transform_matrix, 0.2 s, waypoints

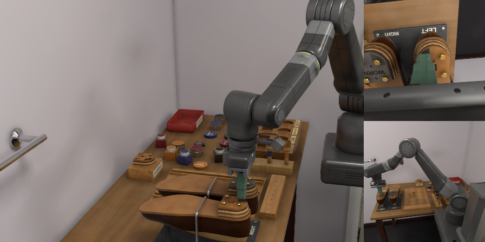R 342 565 177, 1 1 -100, 0 100 1, 0. Base. Camera 128 1652 783, 30 -89 -35, -95 -30 -4
matrix: -1.000 0.003 0.007 0.342 0.003 1.000 0.009 0.565 -0.007 0.009 -1.000 0.177; gripper: 0.000
base: 0.000 0.000 0.000

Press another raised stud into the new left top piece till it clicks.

matrix: -1.000 0.003 0.002 0.342 0.003 1.000 0.005 0.566 -0.002 0.005 -1.000 0.176
